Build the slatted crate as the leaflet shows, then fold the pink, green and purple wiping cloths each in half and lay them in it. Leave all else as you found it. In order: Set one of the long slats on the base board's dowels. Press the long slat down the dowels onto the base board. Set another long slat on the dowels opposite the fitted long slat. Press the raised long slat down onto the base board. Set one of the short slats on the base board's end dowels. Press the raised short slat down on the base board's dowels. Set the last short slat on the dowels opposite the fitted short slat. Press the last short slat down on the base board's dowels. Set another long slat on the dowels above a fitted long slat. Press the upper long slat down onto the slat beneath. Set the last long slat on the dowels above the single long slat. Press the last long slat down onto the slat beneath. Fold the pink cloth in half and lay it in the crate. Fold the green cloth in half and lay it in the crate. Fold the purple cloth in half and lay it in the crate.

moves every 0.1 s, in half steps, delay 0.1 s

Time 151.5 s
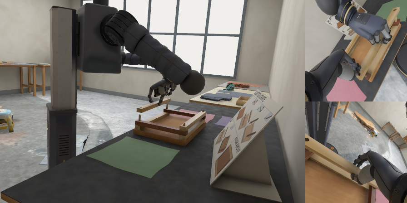C511 R512556544500600500410500544023t515528624i524565625m506566625r490543556l478542551e542518459 L529548578500600500445500583000t514462623i523453624m505451624r490459560l478460555e449502638

R500506500
R500508500
R499510502500502500500
R497510501
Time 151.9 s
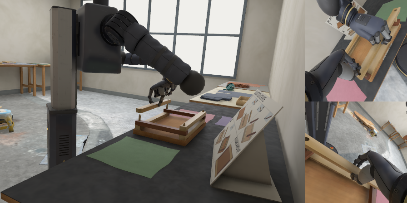C511 R512558544500600500411500545023t515527624i524565625m506565625r490543556l478542551e541518459 L529548578500600500445500583000t514462623i523453624m505451624r490459560l478460555e449502638

R498510499
R500510500
R500510500
R500510500
